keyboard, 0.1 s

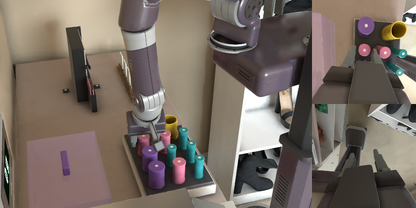R 381 540 1336, 1 100 -1, 69 0 72, 56. L -31 737 929, -6 91 41, 99 -1 17, 48. Base. Camera 1616, 0 56 83, 100 0 0

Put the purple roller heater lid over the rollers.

-
